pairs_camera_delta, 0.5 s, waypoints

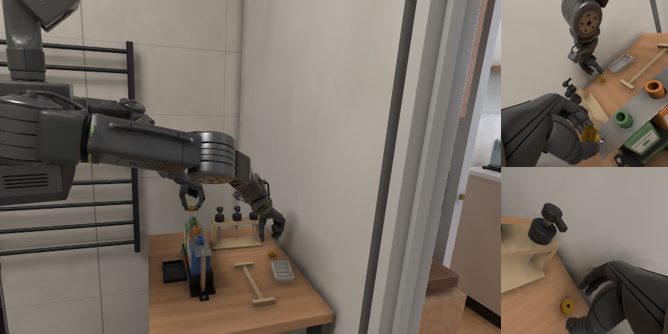R 60 222 1022, -7 98 21, 77 -8 63, 42, tips 13 12 104, 20 67 105, 5 66 105, -8 34 56, -18 33 50. L -187 127 1021, -5 97 23, -96 2 -28, 17, tips 13 -24 105, 20 -54 105, 6 -53 105, -9 -36 47, -19 -35 43. Base. Camera 517, 4 -97 -23

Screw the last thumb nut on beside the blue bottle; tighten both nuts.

R: position x=+13 y=+27 z=+12 rotation rx=+0.9 ry=-0.6 rz=-1.4 grip=+1 thumb thumb_x=+0 thumb_y=+0 thumb_z=+0 index index_x=+0 index_y=+0 index_z=+0 ring ring_x=+0 ring_y=+0 ring_z=+1 little little_x=+0 little_y=+0 little_z=+0 | L: position x=+0 y=+3 z=+0 rotation rx=-0.1 ry=+0.0 rz=-0.1 grip=-15 thumb thumb_x=+3 thumb_y=-21 thumb_z=-7 index index_x=-2 index_y=+13 index_z=-5 middle middle_x=+0 middle_y=+8 middle_z=-4 ring ring_x=+0 ring_y=+0 ring_z=+0 little little_x=+0 little_y=+0 little_z=+0 | base forward=+0 left=+0 turn_left=+0.0
